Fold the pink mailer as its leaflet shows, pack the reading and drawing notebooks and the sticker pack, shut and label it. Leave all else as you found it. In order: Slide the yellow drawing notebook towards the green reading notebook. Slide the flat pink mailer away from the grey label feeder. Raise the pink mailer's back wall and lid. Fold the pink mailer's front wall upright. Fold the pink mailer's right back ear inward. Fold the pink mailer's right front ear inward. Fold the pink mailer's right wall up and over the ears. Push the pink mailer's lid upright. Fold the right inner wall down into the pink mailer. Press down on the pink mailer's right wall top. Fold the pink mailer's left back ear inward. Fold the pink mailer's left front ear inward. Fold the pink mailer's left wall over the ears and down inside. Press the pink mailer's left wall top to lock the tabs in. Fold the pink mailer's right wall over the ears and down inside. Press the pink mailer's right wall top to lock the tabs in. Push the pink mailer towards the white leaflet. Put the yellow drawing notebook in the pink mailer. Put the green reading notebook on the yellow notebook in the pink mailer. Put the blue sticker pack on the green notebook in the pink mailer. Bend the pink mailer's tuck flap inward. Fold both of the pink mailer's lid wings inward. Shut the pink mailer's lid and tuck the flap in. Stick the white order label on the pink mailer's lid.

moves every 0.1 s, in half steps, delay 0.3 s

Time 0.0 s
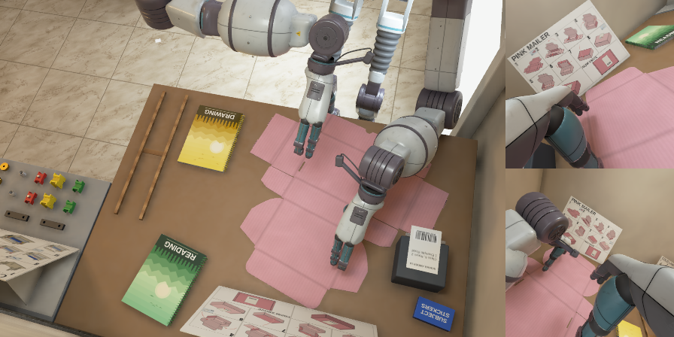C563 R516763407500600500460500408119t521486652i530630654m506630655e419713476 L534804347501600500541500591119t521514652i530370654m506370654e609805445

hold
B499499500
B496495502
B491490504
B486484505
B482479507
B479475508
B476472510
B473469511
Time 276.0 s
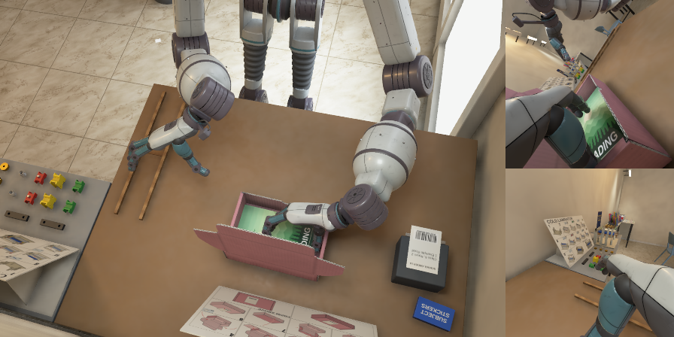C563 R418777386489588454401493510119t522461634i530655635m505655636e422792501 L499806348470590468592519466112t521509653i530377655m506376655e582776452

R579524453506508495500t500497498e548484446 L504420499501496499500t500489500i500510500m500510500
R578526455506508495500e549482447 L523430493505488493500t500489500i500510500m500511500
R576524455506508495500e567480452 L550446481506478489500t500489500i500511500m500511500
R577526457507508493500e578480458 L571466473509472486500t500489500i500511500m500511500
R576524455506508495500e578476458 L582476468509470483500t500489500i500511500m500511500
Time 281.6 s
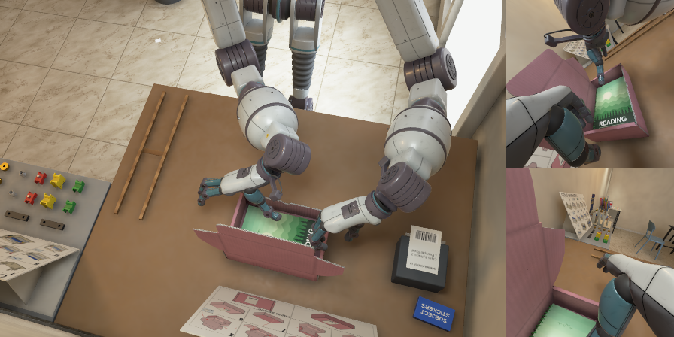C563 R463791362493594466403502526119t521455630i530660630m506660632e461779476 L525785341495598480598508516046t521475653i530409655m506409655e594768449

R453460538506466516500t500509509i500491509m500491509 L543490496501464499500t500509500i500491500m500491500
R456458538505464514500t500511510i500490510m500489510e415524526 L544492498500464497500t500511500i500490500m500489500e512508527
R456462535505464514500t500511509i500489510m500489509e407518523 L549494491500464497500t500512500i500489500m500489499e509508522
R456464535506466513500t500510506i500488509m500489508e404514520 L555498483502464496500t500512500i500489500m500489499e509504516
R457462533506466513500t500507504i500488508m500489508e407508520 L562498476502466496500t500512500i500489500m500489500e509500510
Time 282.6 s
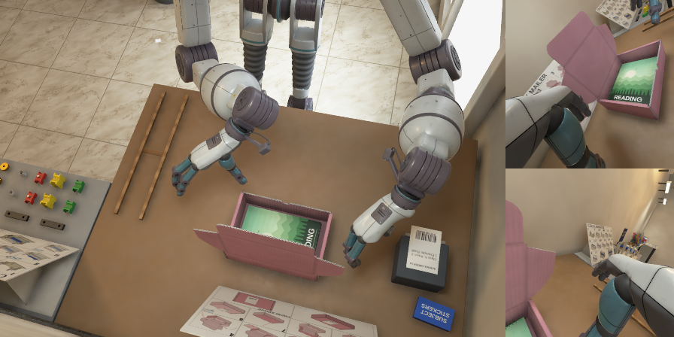C563 R445775376488594469405480476119t521475645i530637650m506637651e426787485 L547783336508598482579505561091t521498654i530386655m506386655e599769457

R456462535506466513500t500505503e421492532 L567510425500472497500
R455460533505466514500t500505502e449502542 L562510419499476496500
R456462535505466514500t500501500m500499500e448500544 L556512416499478496500
R460464534506468513500t500507502i500495502m500497501 L555512415500478497500
R474476521504480507500t500501501i500501500m500501500 L552510412500480497500
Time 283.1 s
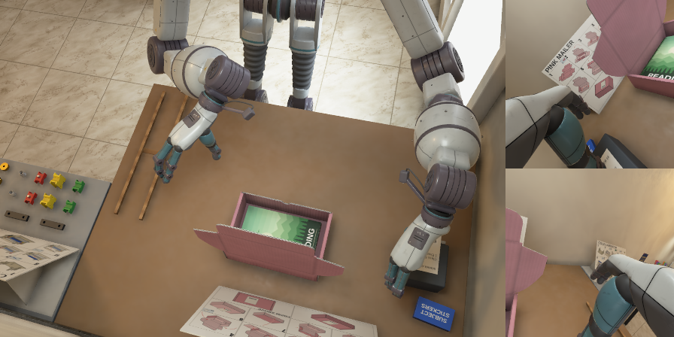C563 R433764386485594469421470447119t521483650i530630653m506630654e404786493 L567784320514598488557502582100t521502653i530382655m506382654e599766451

R490494507t500504501i500498500m500499500 L545512419499482496500
R499502499500500500500t500499500i500502499m500502499 L529508449
Rm500501500 L512504481497496497500
L501500499
hold
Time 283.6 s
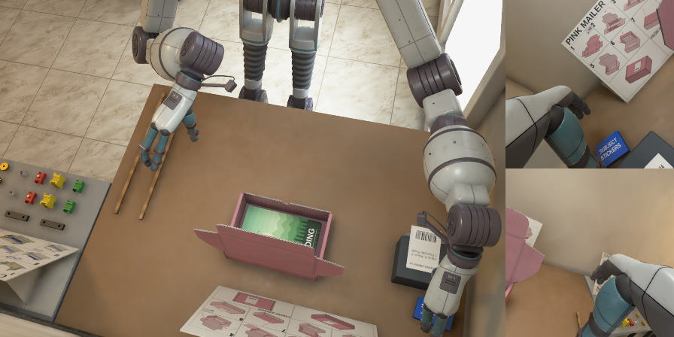C563 R425757393483594469438466430119t521487652i530629654m506630655e393784500 L582787299518598492540500592100t521502653i530382655m506382654e592758435

hold
L499502499
R500500497 L497502497
R499500496 L497500497
hold
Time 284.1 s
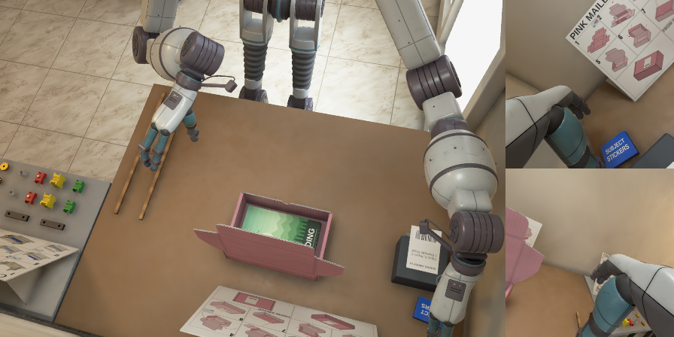C563 R425757393483594469437466430119t521486652i530630653m506631655e393784500 L583787296519598491538501592100t521502653i530382655m506382654e591757433

hold
hold
L500532497
R500500500 L500564497
L500580497
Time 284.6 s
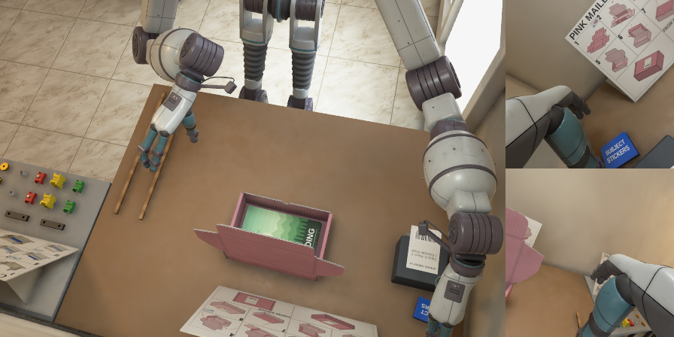C563 R425757392483594469437466430119t521486652i530630653m506631655e393784500 L583787296519598491538501592100t521502653i530382655m506382654e591757433

L502572496
L501564499
L500558503500500500500
L500548503
L500540500
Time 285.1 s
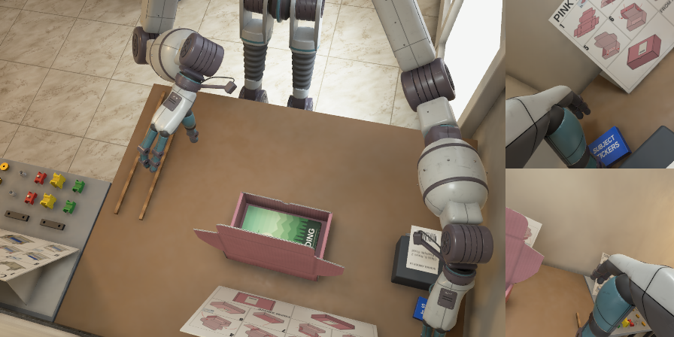C563 R425757392483594469437466430119t521486652i530630653m506631655e393784500 L583804295519598492538501592100t521502653i530382655m506382654e588760434

L500526500
L500508500
hold
hold
hold
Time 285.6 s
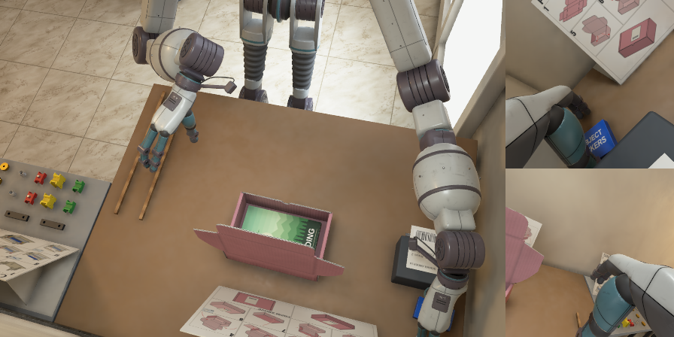C563 R425757392483594469437466430119t521486652i530630653m506631655e393784500 L583814295519598491538501592100t521502653i530382655m506382654e586762435

hold
L501500501
L501498501
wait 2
Lt500498500i500503500m500504500
Lt500496500i500504500m500505500
Li500504500m500505500
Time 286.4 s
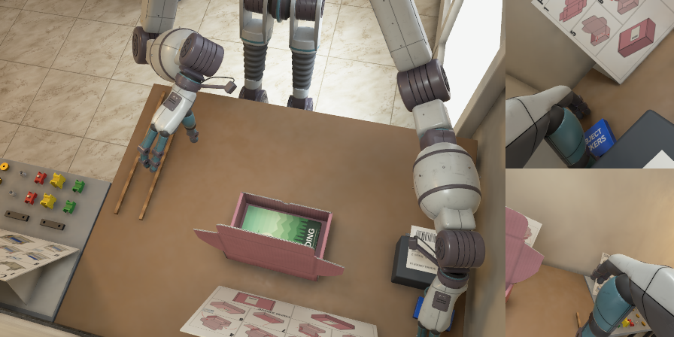C563 R425757392483594469437466430119t521486652i530630653m506631655e393784500 L583813296519598491538501592100t521502654i530382655m506382654e586762435

Lt500497500i500504500m500505500
Lt500497500i500504500m500505500
Lt500497500i500504500m500505500
Lt500497500i500504500m500505500
Lt500497500i500505500m500505500
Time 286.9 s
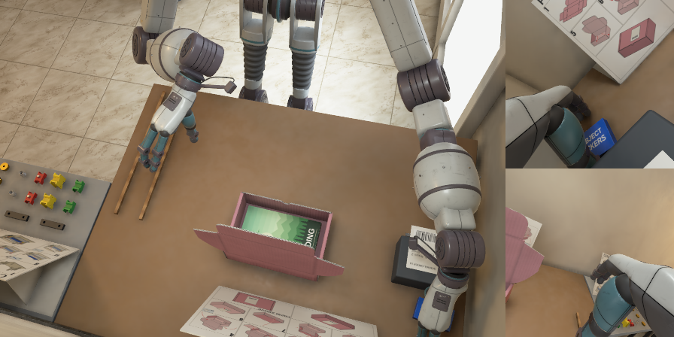C563 R425757392483594469437466430119t521486652i530630653m506631655e393784500 L583813296519598491538501592090t521498654i530387655m506388654e586762435

Lt500497500m500505500
Lt500497500i500505500m500505500
Lt500497500i500505500m500505500
Lt500497500i500505500m500505500
Lt500496500i500505500m500505500
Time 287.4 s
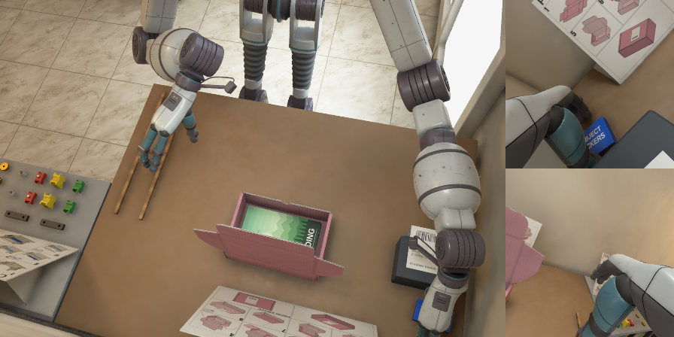C563 R425757392483594469437466430119t521486652i530630653m506631655e393784500 L583813296519598491538501592079t521494654i529393655m506396654e586762435

Lt500496500i500505500m500505500
Lt500496500i500505500m500505500
Lt500496500i501505500m500505500
Lt500496500i501505500m500505500
Lt500495500i500505500m500505500
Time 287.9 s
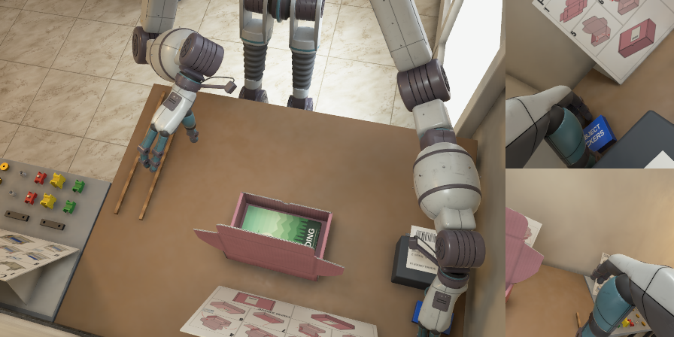C563 R425757392483594469437466430119t521486652i530630653m506631655e393784500 L583813296519598491538501592067t521489654i529400655m506404654e586762435

Lt500495500i500505500m500505500
Lt500495500i500505500m500505500
Lt500500499i500505500m499500500
Li500505500m500499500
Li500506500
